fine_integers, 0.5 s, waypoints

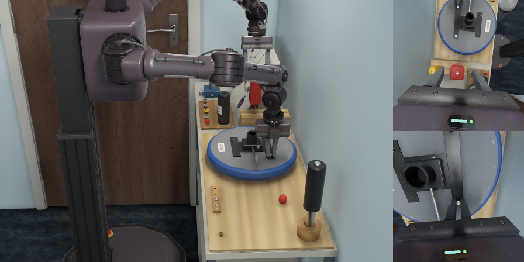R 549 -119 81, 0 0 -100, 100 -5 0, 10. L 543 179 264, -2 -34 -94, -100 5 0, 67. Base. Camera 179 -1619 1035, 7 87 -50, 100 -8 0
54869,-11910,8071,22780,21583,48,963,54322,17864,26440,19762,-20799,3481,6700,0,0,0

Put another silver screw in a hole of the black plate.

54824,-11897,8229,22816,21555,38,2365,54375,17864,26411,19768,-20807,3463,6700,-15,-12,2
